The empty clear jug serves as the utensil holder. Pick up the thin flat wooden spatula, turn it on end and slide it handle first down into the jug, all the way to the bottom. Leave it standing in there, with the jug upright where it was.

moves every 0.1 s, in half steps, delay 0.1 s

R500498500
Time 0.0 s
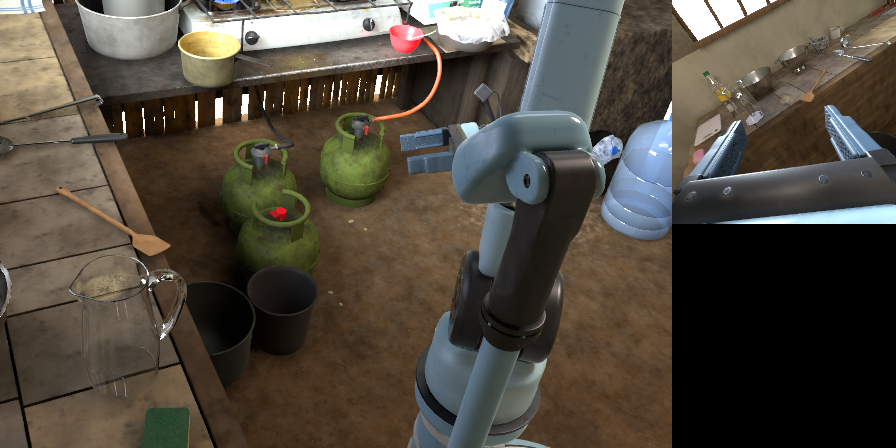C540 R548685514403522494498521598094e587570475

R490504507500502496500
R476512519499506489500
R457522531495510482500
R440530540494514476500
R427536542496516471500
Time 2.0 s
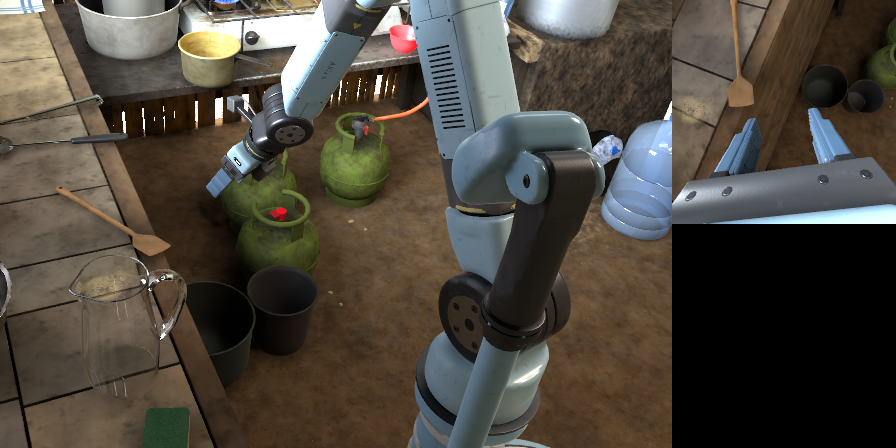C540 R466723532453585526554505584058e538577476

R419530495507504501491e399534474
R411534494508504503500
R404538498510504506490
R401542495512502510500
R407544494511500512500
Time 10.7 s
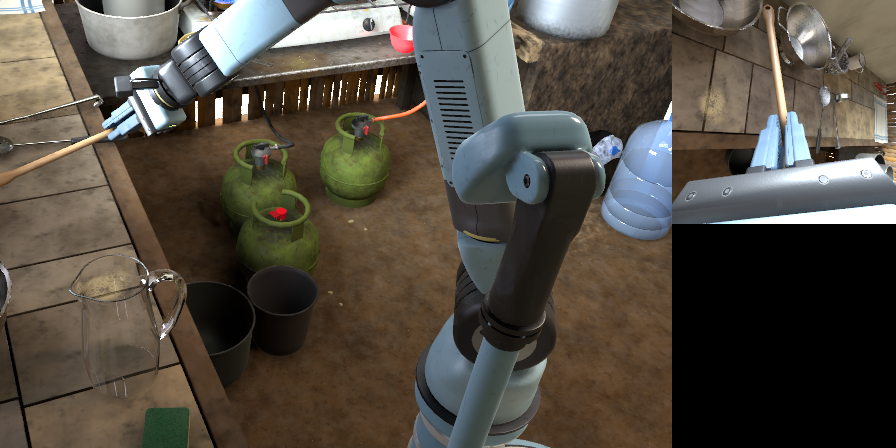C540 R426679504431570518446434552009e534568439

R507462469523472493500
R507462469523472493500
R506462468523470493500
R506462468523470493500
R506464468524472494500
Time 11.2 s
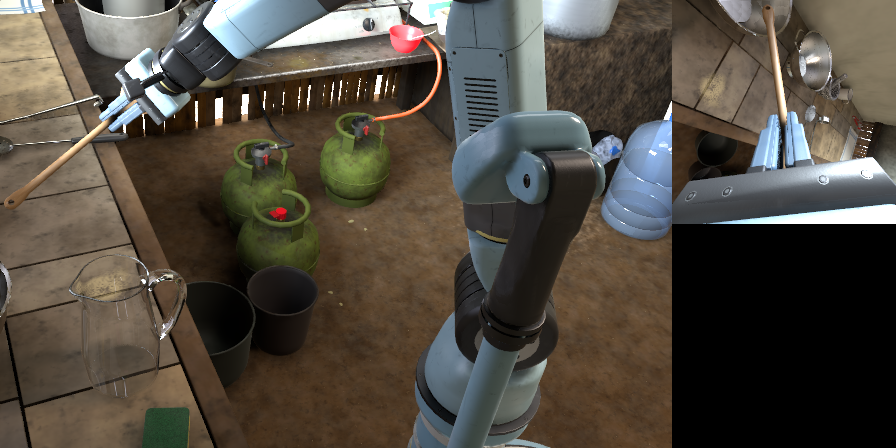C540 R428669496431571514431430519009e544565435

R507464465526472493500
R507464465525472492500
R507466465524472490500
R507468465525472492500
R507470465525472492500
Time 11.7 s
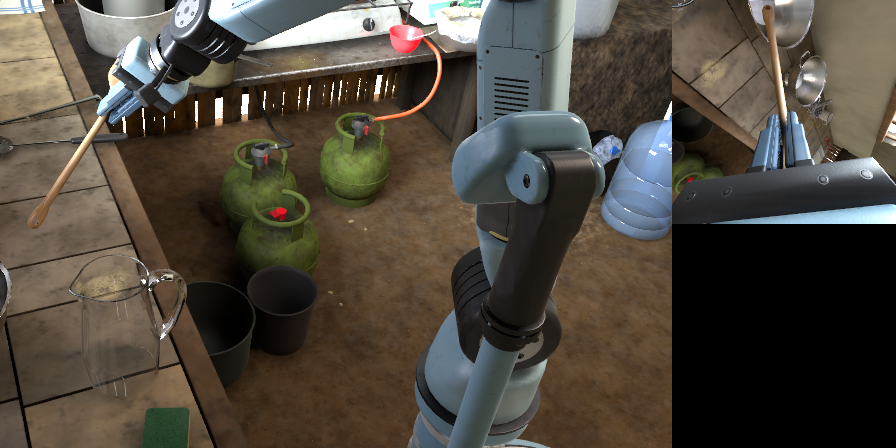C540 R430661488432573513426434487009e554562432

R508470464526474489500
R508472462526474489500
R508472460526474489500
R509476461526474489500
R508478460526474489500
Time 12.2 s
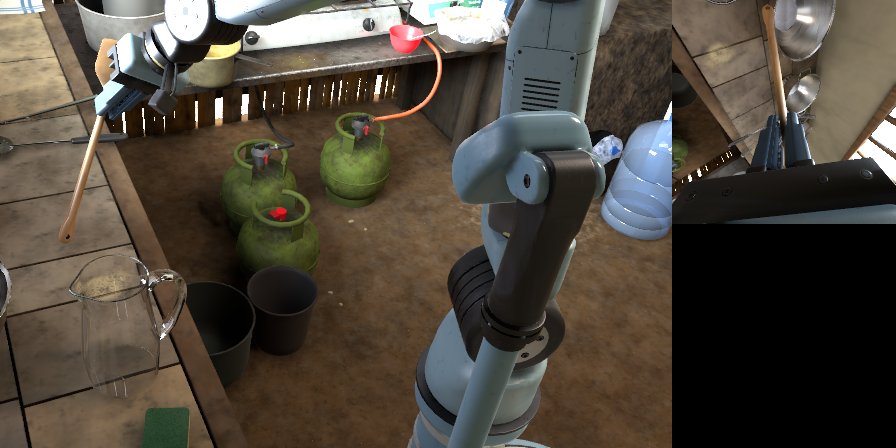C540 R432653478436576515429450451009e563561430

R508482460526474489500
R508484460523476488500
R510486463521478489500
R508492462514486493500
R508494462505494497500
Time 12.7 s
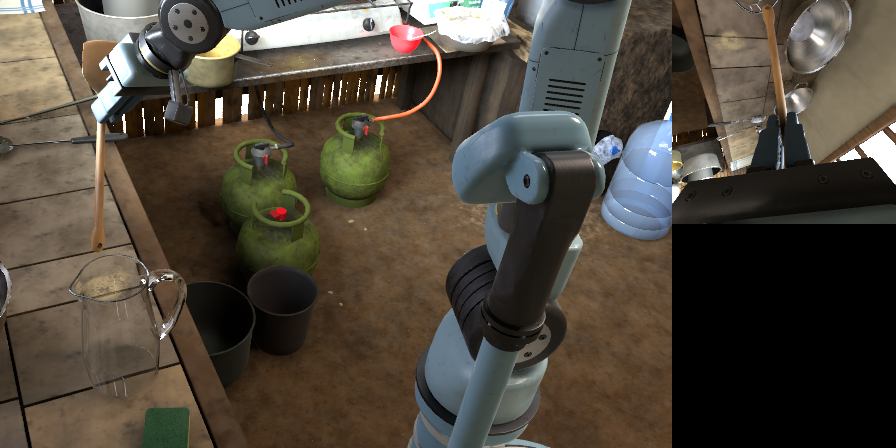C540 R435649468440578518440471426009e569560430

R504496473
hold
hold
hold
R500514496504500498500
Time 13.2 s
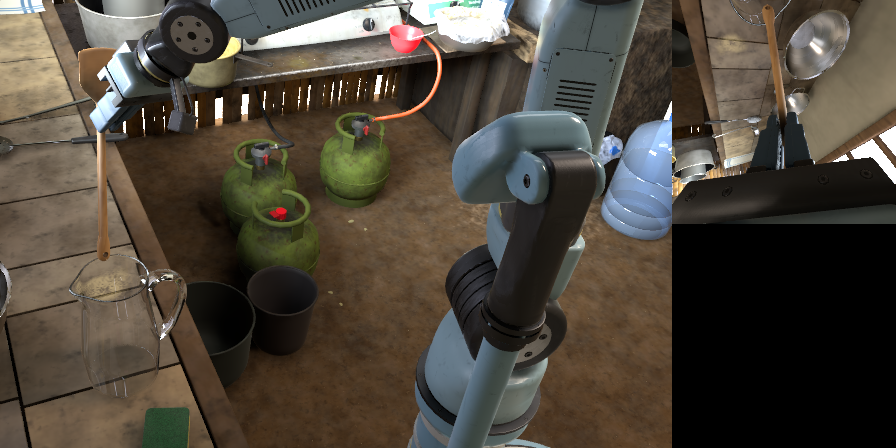C540 R436648462441578518441473424009e571560430

R499534489506500495500
R498552483508500494500
R500564478510500493500
R498576474512500492500
R497584472511500490500
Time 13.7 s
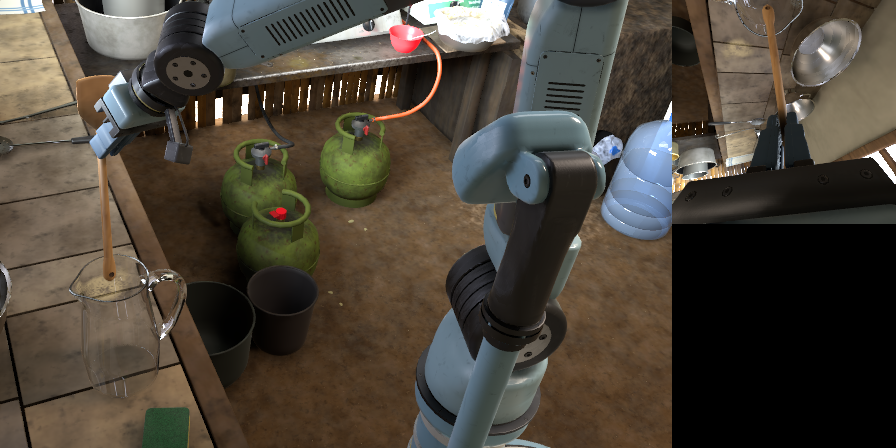C540 R435659459444580523440480422009e565561429

R497586472511500490500
R497584472512500492500e432512468
R496584471512500492500
R497586468512500492500
R500580478510500493500
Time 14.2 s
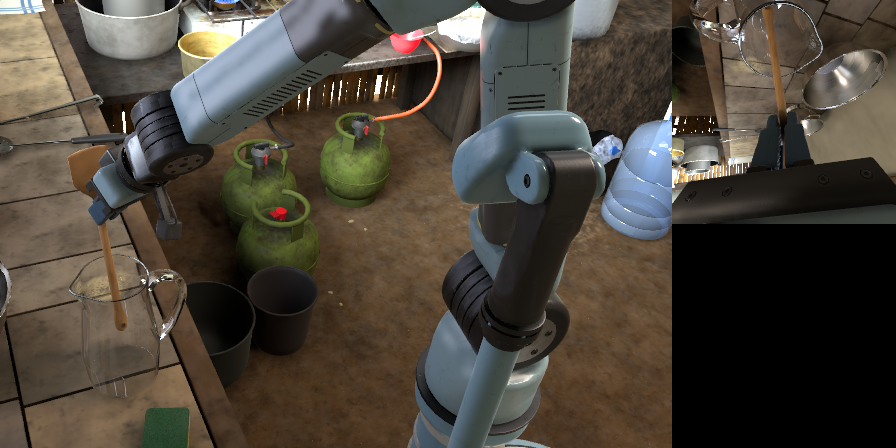C540 R434682452451581531439494421009e548563422

R502570483506500495500
R503556489
R505542493
R504530495
R503522496
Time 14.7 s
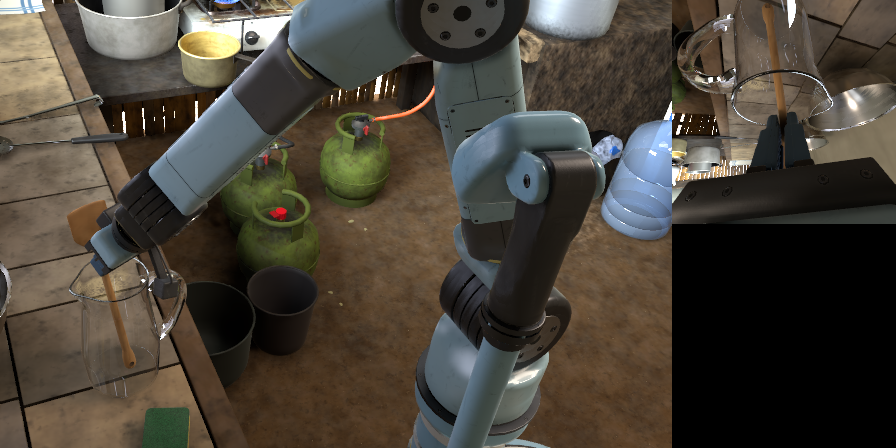C540 R435700448454581536439500421009e533569410

R502512499
R502508499
hold
hold
hold
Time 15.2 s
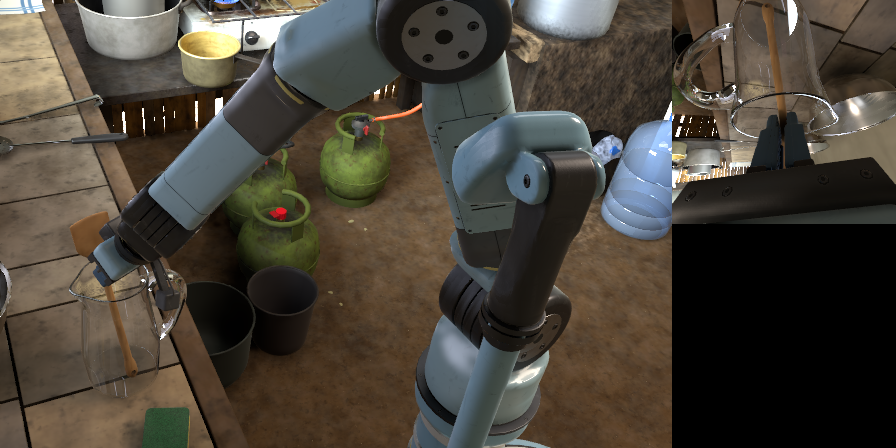C540 R435704447454581536439500421009e530571405

R500498500500500500500
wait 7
R500498500500500500518
hold
hold
hold
hold
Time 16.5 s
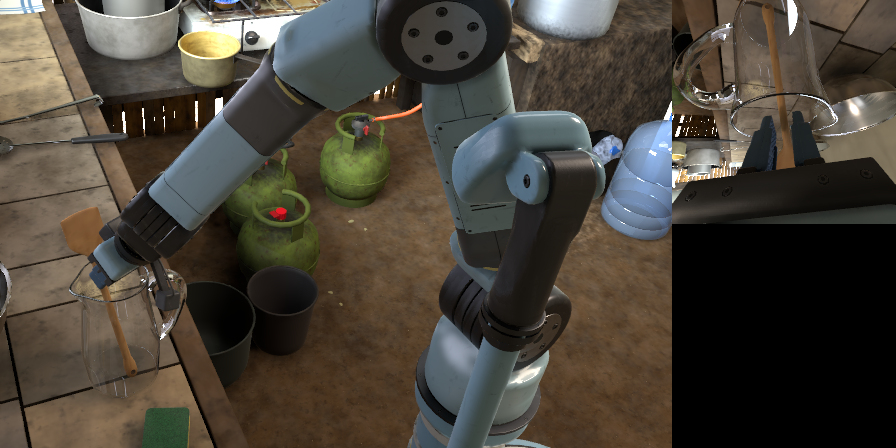C540 R435704447454581536439500421026e530571405

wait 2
R503492496
R510482493500500500512
R518462486
R526442480500500500540
R529422478500500500540
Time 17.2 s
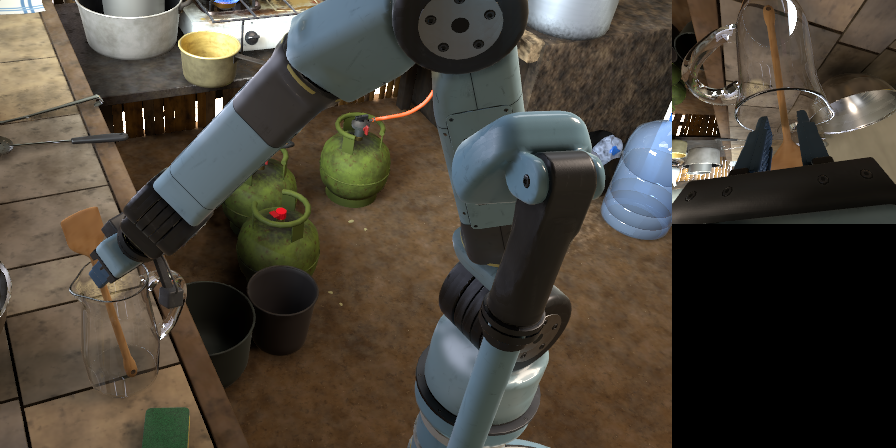C540 R437701446454581536439500421036e535569408

R527408477500500500540
R522412482499500498540
R516430487
R508456494
R503480496
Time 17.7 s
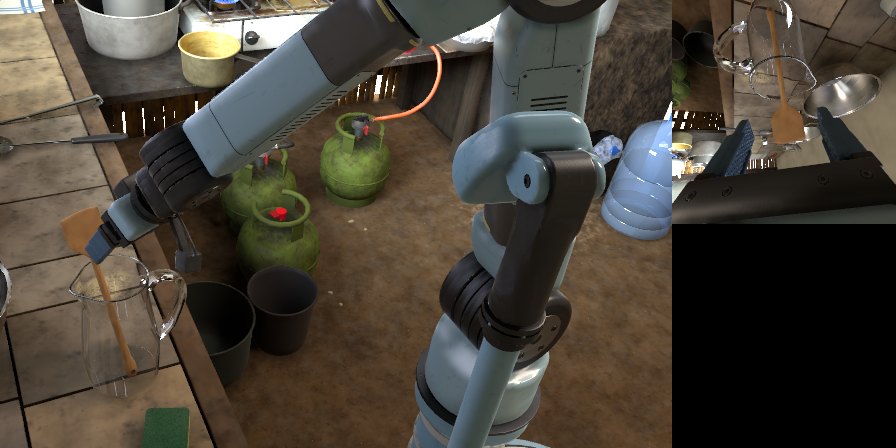C540 R444680441454582535439500421081e557562422

hold
hold
hold
hold
hold
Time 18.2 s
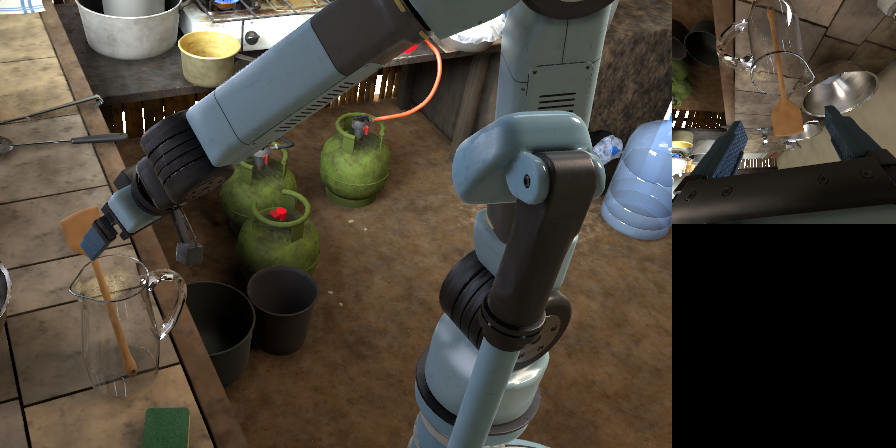C540 R444678441454582535439500421094e559561422

hold
hold
hold
hold
hold
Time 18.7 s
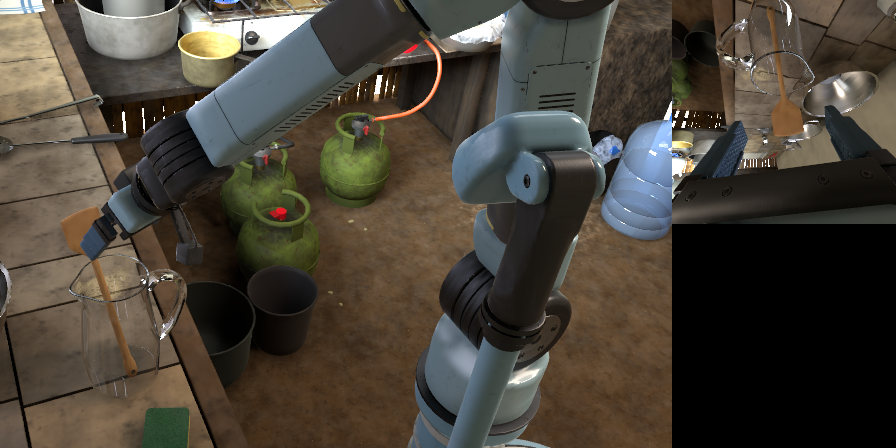C540 R444678441454582535439500421094e559561422

done
